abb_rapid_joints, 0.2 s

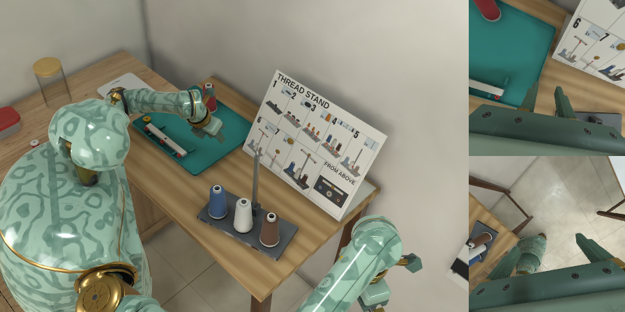R joints 119 50 -88 77 -136 142 153, 530 -355 326, 0 0 -100, 0 -100 0, 110. L joints 37 60 -23 133 100 -135 -50, 440 349 140, 40 19 -90, 57 -82 8, 32. Torso joints 310. Base. Camera 168 -726 1236, 20 65 -73, 96 -29 0
T_ROB_R: MoveAbsJ [119.2,49.6,-88.4,76.7,-136.2,142.5,153.2], vmax, fine, tool0;
T_ROB_R: g_MoveTo 110.0;
T_ROB_L: MoveAbsJ [37.2,60.2,-23.1,132.9,99.9,-135.1,-49.9], vmax, fine, tool0;
T_ROB_L: g_MoveTo 32.2;
Set_torso [310.0];
Set_base [0.0,0.0,0.0];

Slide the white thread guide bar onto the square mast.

T_ROB_R: MoveAbsJ [119.3,49.6,-88.4,76.7,-136.2,142.5,153.2], vmax, fine, tool0;
T_ROB_L: MoveAbsJ [36.6,66.5,-25.0,130.2,104.5,-133.2,-35.7], vmax, fine, tool0;
